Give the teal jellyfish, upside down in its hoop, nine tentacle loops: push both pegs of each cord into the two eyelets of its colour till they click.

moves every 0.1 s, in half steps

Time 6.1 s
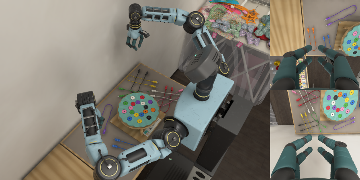C553 R500742518500600500440500420013t519485631i519515631m481515631r481485631e576699513 L454766397504600496559500581014t519515631i519485631m481485631r481515631e477720327

L572554458493500491500
L558542467495500491500
L545532475
L530518486
L517510492498500498500
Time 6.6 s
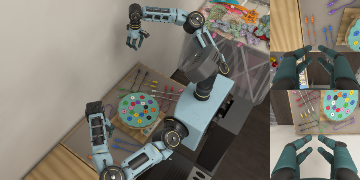C553 R500742518500600500440500420013t519485631i519515631m481515631r481485631e576699513 L465775391509599493559500581014t519515631i519485631m481485631r481515631e481726321

hold
hold
hold
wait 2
L496502501501504504500
L488508503503508508500
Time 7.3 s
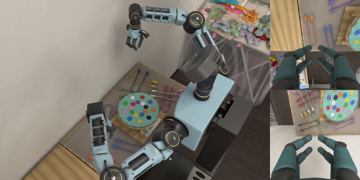C553 R500742518500600500440500420013t519485631i519515631m481515631r481485631e576699513 L465776390509599493559500580014t519515631i519485631m481485631r481515631e481726320

L473518507504516515500
L461526509505526523500
L446532513506538533500
L431536518505550541500
L421538520502560549500
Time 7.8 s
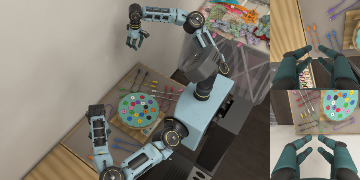C553 R500742518500600500440500420013t519485631i519515631m481515631r481485631e576699513 L457781392493600496572508569014t519515631i519485631m481485631r481515631e481727321

L410534527499574558500
L405530533494586566500
L404522541487600575500
L409512551478614582500
L419500565469626589500
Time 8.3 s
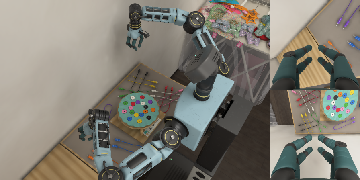C553 R500742518500600500440500420013t519485631i519515631m481515631r481485631e576699513 L437787399454588507587544520014t519515631i519485631m481485631r481515631e481729321

L438488579458636598500
Re496504500 L460476598447648606500e502526496
L490466616435658619500
L524462634423670636500
L565464645412682654500
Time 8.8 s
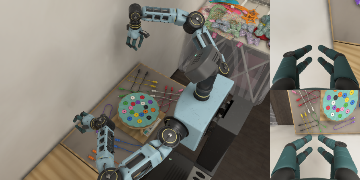C553 R500742518500600500440500420013t519485631i519515631m481515631r481485631e576699513 L428782419428552545515576437015t519515631i519485631m481485631r481515631e481733321

L603480644405690670500
L638508626403694682500
L656544592407696686500
L659576548416696677500
L643596501424692658500
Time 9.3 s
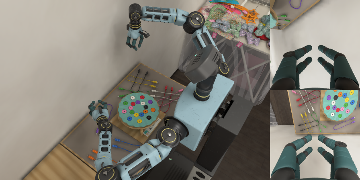C553 R500742518500600500440500420013t519485631i519515631m481515631r481485631e576699513 L452783443477535591404475485015t519515631i519485631m481485631r481515631e478733324

L616600458432680631500
L584588426435664601500e477478537
L550566403439646573500e477472537
L523540392437628553500
L502516387439612537500
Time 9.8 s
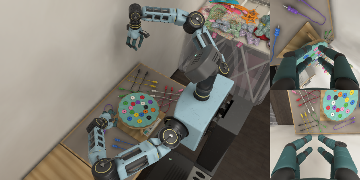C553 R500742518500600500440500420013t519485631i519515631m481515631r481485631e576699513 L470800431530573562478442579015t519515631i519485631m481485631r481515631e475729330

L486496385438598529500
L476480386441586521500
L467466389444576515500
L464458397446566512500
L465454409451556508500
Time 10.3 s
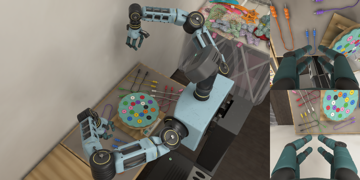C553 R500742518500600500440500420013t519485631i519515631m481515631r481485631e576699513 L465798408539592509535476590015t519515631i519485631m481485631r481515631e472724335

L469454422457546507500
L474456436463536504500
L478462449469528502500
L484470464478518501500
L493480479486512500500
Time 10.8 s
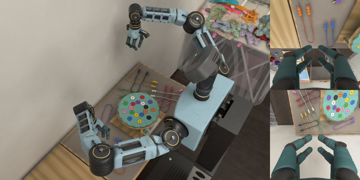C553 R500742518500600500440500420013t519485631i519515631m481515631r481485631e576699513 L460791395535591479557497582015t519515631i519485631m481485631r481515631e471720339

L497490490
hold
hold
hold
R512516497498488498500
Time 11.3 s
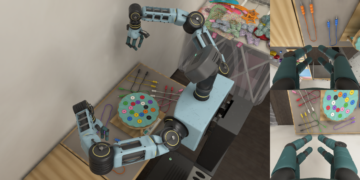C553 R500742518500600500441500420013t519485631i519515631m481515631r481485631e576699513 L459790394534590475559500581015t519515631i519485631m481485631r481515631e471719340

R523532495499474496500
R529544495497460494500
R529544497497452494500
R527542497495448493500
R527542497497448492500
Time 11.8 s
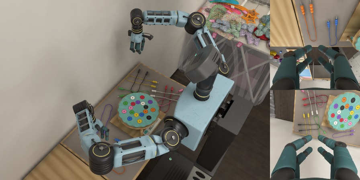C553 R505750517504600499465500406013t519485631i519515631m481515631r481485631e579702516 L459789394534590475559500581015t519515631i519485631m481485631r481515631e471719340

R525540495497448492500
R525542495497448492500
R525540497499448492500
R525540497499446490500
R523540497501446490500
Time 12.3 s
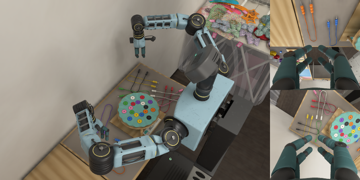C553 R509757516510600500496500400013t519485631i519515631m481515631r481485631e580706519 L459790394534590475559500581015t519515631i519485631m481485631r481515631e471719340

R523540497501448490500e500510504
R521540496501448492500e500508504
R521540496501448492500 Le498506502
R521540495501446492500
R521542495503446490500
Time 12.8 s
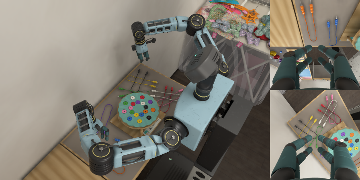C553 R513766516515599506534500406013t519485631i519515631m481515631r481485631e581708520 L459789394534591475559500581015t519515631i519485631m481485631r481515631e471720340

R519542494503448490500
R519542494505448493500
R519540494505448493500
R519540494505446493500
R519540492507446493500
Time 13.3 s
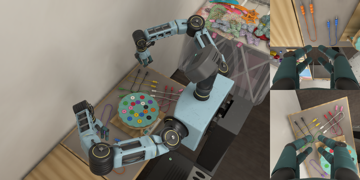C553 R516774515517597515565500424013t519485631i519515631m481515631r481485631e581710521 L459790394534590475559500581015t519515631i519485631m481485631r481515631e471720340

R517540492507448495500
R517540490507448495500
R517540490507448495500
R519542490507446495500
R517538490506450497500
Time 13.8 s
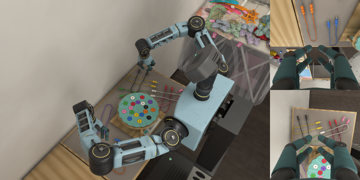C553 R519782514514596525587500451013t519485631i519515631m481515631r481485631e583712522 L459790394534590475559500581015t519515631i519485631m481485631r481515631e471720340

R513528494504462499500
hold
hold
hold
hold
hold
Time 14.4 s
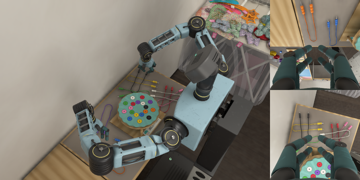C553 R520785513511595528593500463013t519485631i519515631m481515631r481485631e584713523 L459790394534590475559500581015t519515631i519485631m481485631r481515631e471720340

R508512497504484499500
R513524494506470499500e502500500
R515536490508456497500
R516538488508450499500
R518540488508448499500
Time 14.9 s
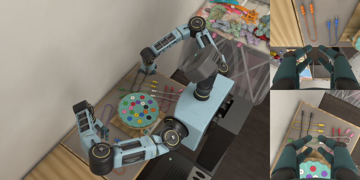C553 R521789512506594533598500481013t519485631i519515631m481515631r481485631e585714523 L459790394534590475559500581015t519515631i519485631m481485631r481515631e471720340

R518540488508446499500
R518542486508446501500
R520542486508446501500
R520542486510448501500
R520540484510448501500
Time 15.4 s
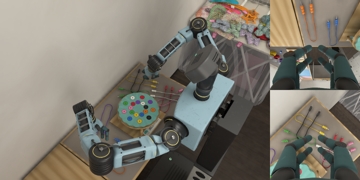C553 R524798510492592539598500521013t519485631i519515631m481515631r481485631e588716525 L459789394534590475559500581015t519515631i519485631m481485631r481515631e471720340

R518540484508448503500e527526511
R520540484508446503500e533536512
R520542484507446505500e544546516
R520542484507446505500e547550514
R520542484507448505500e553558513
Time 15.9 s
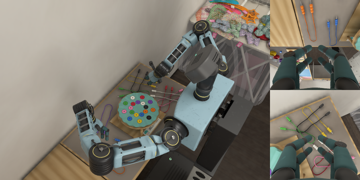C553 R527806507476589538584500554013t519485631i519515631m481515631r481485631e595723527 L459789394534590475559500581015t519515631i519485631m481485631r481515631e471720340

R522540485507448505500e557554509
R522540485507448507500e562554506
R522540485507446507500e566546502 Le500500502
R520542484505446509500e569546496
R520544484505446509500e573548493
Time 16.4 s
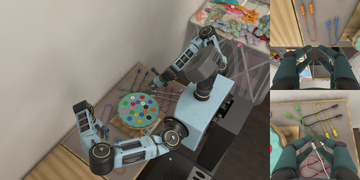C553 R530814504460586531561500580013t519485631i519515631m481515631r481485631e607733528 L459789394534591475559500581015t519515631i519485631m481485631r481515631e471720340

R520544486505448509500e572546489
R520544486505448509500e570540486
R518546488503448508500e564530486
R517550490503448508500e554526485
R513554492503456508500e546530486
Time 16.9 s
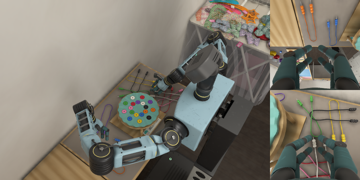C553 R533824501447583516530500596013t519485631i519515631m481515631r481485631e619741526 L459789394534591475559500581015t519515631i519485631m481485631r481515631e471720340

R509554493501466506500e541550479
R506542497e530546482
hold
R504510500
hold
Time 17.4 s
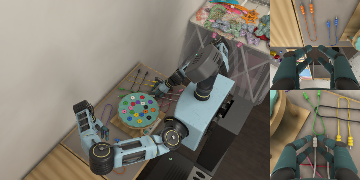C553 R534830501444582510518500598013t519485631i519515631m481515631r481485631e625747523 L459789394534590475559500581015t519515631i519485631m481485631r481515631e471720340

hold
hold
R500510498500500502500e512528487
R500520496e527552475
R502528498502500502500e537568464
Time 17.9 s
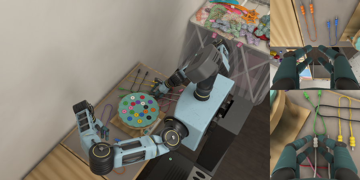C553 R533831500443582510518500598013t519485631i519515631m481515631r481485631e627750522 L459790394534590475559500581015t519515631i519485631m481485631r481515631e471720340

R504530500502500502500e535564462
R506528503e528552465
R504524502e520540472
R504518502e513530479
hold
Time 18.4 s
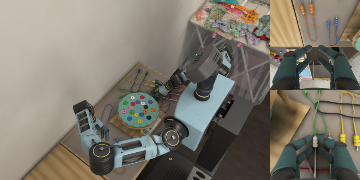C553 R534836500442581511518500598013t519485631i519515631m481515631r481485631e632760516 L459789394534591475559500581015t519515631i519485631m481485631r481515631e471720340

hold
hold
hold
Rm500501501r500499501
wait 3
R504510500498500498500t500506500i500496500m500496501r500504501
hold
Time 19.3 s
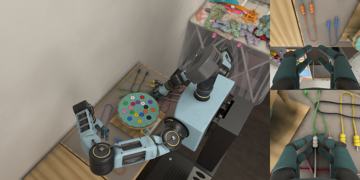C553 R534836500443581510518500598010t519488631i519514631m481515631r481485631e632761515 L459789394534591475559500581015t519515631i519485631m481485631r481515631e471720340

Ri500496500m500496500
Rt500506500i500496501m500494500r500506500
Rt500505499i500496500m500493499r500507499
Rt500504500i500495500r500507499
Rt500502500i500494500m500493499r500507499
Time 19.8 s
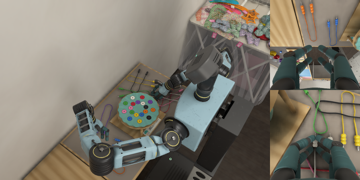C553 R534836500443582510518501598000t519494631i519509631m481509631r481488632e632761515 L459790394534591475559500581015t519515631i519485631m481485631r481515631e470720340

R504510502t500505500m500494500r500507499
Ri500494499m500495500
Ri500492499m500495500
R503498504502502498500m500494500r500507499
R501478504501506494500i500495498m500497499r500504499
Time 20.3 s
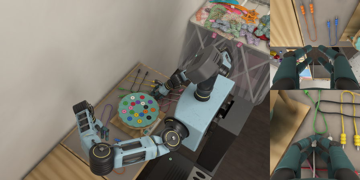C553 R534836500444582510518501598000t519495633i519507634m481506632r481488633e632760516 L459790394534591475559500581015t519515631i519485631m481485631r481515631e470720340

R499452506500512486500t500510496i500487494m500490495r500512495
R496426503495520477500t500517491i500476486m500480488r500523488
R496412501492528469500t500523486i500467478m500470480r500532480
R496408500489532462500t500524485i500465476m500468478r500534479
R496418500488528466500i500465476r500534479
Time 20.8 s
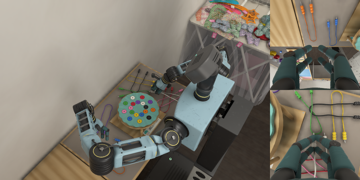C553 R533822501460591514534501594000t519497632i519507633m481505632r481489632e628760518 L459789394534591475559500581015t519515631i519485631m481485631r481515631e471720340

R498444500491518475500
hold
R502486498499504494500
hold
R502498498
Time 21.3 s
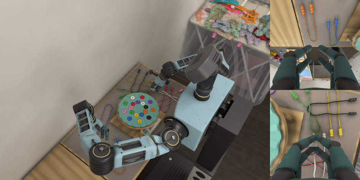C553 R533817501469594513539500592000t519497632i519507633m481505632r481489632e623761519 L459789394534591475559500581015t519515631i519485631m481485631r481515631e471720340

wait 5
R500500500
hold
hold
R502500498
hold
hold
hold
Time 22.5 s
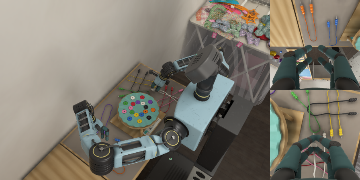C553 R533817501469594513539500592000t519497632i519507633m481505632r481489632e622762519 L459789394534590475559500581015t519515631i519485631m481485631r481515631e471720340

hold
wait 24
R500478500499504496500
R498458500495512491500
R488440497492522483500
R481436492487530476500
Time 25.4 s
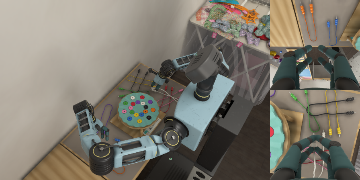C553 R533813501473595513544500590000t519497632i519507633m481505632r481489632e620762520 L459789394534591475559500581015t519515631i519485631m481485631r481515631e471720340

R467440486483534472500
R460448479480536469500
R451460472478538469500e378514495
R448468467477538471500e381492497
R444476463477538471500e389476498
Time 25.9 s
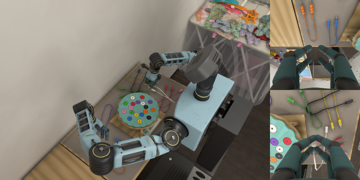C553 R526804498492600505562501578000t519497632i519507633m481506632r481489632e599766519 L459790394534591475559500581015t519515631i519485631m481485631r481515631e471720340

R444482463475538473500e400468498
R444484463473540474500e410462497
R444486465473540476500e420460496
R444486465470540480500e428458495
R444486465470540482500e436460492
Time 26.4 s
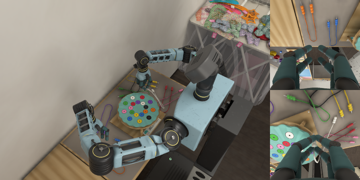C553 R514801490511598485582500557000t519497632i519507633m481506632r481489632e581759519 L459790394534591475559500581015t519515631i519485631m481485631r481515631e471720340

R446486465468540484500e443474485
R446488463468540484500e448490478
R446492461465540486500
R448496461467538488500
R456504466473530493500
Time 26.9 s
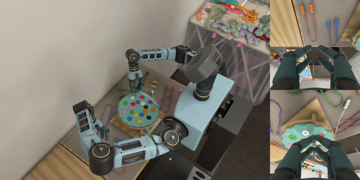C553 R503799482514591461594500534000t519497632i519507633m481506632r481489632e571757515 L459790394534591475559500581015t519515631i519485631m481485631r481515631e471720340

R465512474480522496500
R480512481488514499500
R491508491
hold
hold
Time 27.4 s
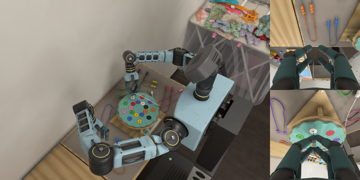C553 R498800479512587452597500524000t519497632i519507633m481506632r481489632e568759512 L459790394534591475559500581015t519515631i519485631m481485631r481515631e471720340

hold
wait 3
R504496500
hold
hold
hold
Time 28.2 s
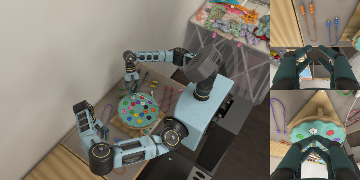C553 R498800479511587452597500524000t519497632i519507633m481506632r481489632e568759512 L459790394534590475559500581015t519515631i519485631m481485631r481515631e471720340

hold
hold
hold
hold
hold
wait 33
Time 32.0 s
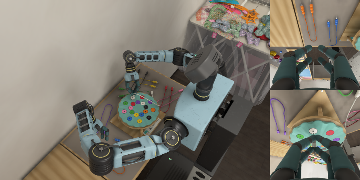C553 R498800479511587452597500524000t519497632i519507633m481506632r481489632e568759512 L459790394534590475559500581015t519515631i519485631m481485631r481515631e471720340

R500502502
R498504504
hold
R500506500
R502508498
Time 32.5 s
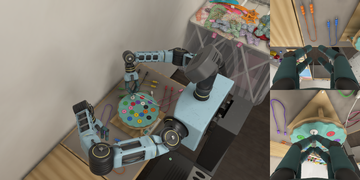C553 R498801479512587452597500524000t519497632i519507633m481506632r481489632e568759512 L459790394534590475559500581015t519515631i519485631m481485631r481515631e471720340

R504510497
R504510499
R502508502
R499504508506500501500
R496502514512500503500
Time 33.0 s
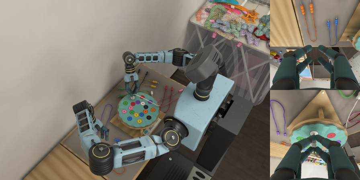C553 R497802479511587453597500524000t519497632i519507633m481506632r481489632e568759512 L459789394534591475559500581015t519515631i519485631m481485631r481515631e471720340

R496500518518500504500
R496500518520500504500
R498506516522500505500
R499516512520500504500
R501526508516500504500
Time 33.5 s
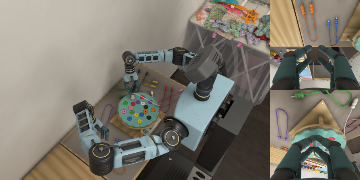C553 R496803482509592463597500524000t519497632i519507633m481506632r481489632e567757512 L459790394534591475559500581015t519515631i519485631m481485631r481515631e471720340

R501532506
R503532506t500520489i500470481m500473483r500529484
R501528506t500516492i500475486m500478488r500523488
R501512504t500512494i500481490m500484492r500517492
R502500500t500508496i500487493m500489495r500511495
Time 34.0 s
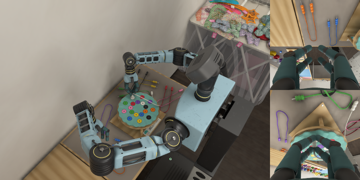C553 R496805483508593465597501524000t519497632i519507633m481506632r481489632e567758512 L459789393534591475559500581015t519515631i519485631m481485631r481515631e470720340

R502498500i500487493
hold
Ri500486494
hold
hold
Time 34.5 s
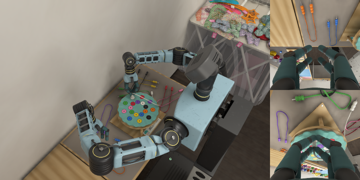C553 R496804483508594466597500524000t519497632i519508633m481506632r481489632e568757512 L459790394534591475559500581015t519515631i519485631m481485631r481515631e471720340

hold
hold
hold
hold
hold
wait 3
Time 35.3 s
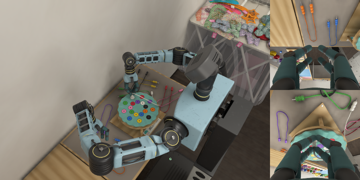C553 R496804483508594466597500524000t519497632i519508633m481506632r481489632e568757512 L459790394534591475559500581015t519515631i519485631m481485631r481515631e471720340

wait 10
R504500499i500486494m500490496
R504496499t500503498i500492496m500495497r500508497
R504492500t500494499i500501498m500504499r500501499
R502488500t500489499i500506498m500509499r500496499
R502488500t500490499i500507498m500509499
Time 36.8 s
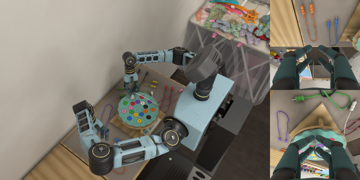C553 R496804483508594466597500524001t519492631i519509632m481509631r481488631e568757513 L459790394534590475559500581015t519515631i519485631m481485631r481515631e471720340

Rt500493500m500507500r500496499
Ri500503500m500503500r500498500
hold
hold
R501486508504500500500
R498470520508500501500
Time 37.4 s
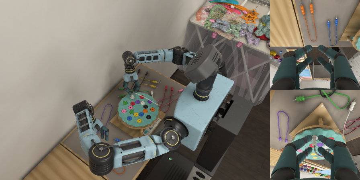C553 R496802483508594467597500524013t519485631i519515631m481515631r481485631e567756513 L459790394534590475559500581015t519515631i519485631m481485631r481515631e471720340

R496450534512500501500
R492434545516500504500
R489420555518500504500
R488412561522500505500
R489412559522500505500
